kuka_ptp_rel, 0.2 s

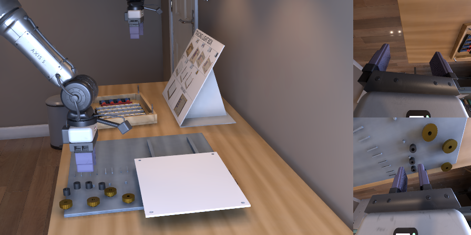R joints 3 75 -52 79 79 -40 -5, 272 -612 72, 0 0 -100, 13 -99 0, 28. L joints 71 91 -121 135 51 -57 56, 223 405 230, 0 0 -100, 0 -100 0, 94. Torso joints 641. Base. Camera 595 -1625 521, -10 95 -31, 100 9 -3

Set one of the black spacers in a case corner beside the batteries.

R: PTP_REL {A1 0.22, A2 -1.49, A3 -0.06, A4 -1.80, A5 -0.17, A6 0.13, A7 -0.90}
L: PTP_REL {A1 0.01, A2 0.06, A3 0.01, A4 0.00, A5 0.03, A6 -0.01, A7 -0.07}
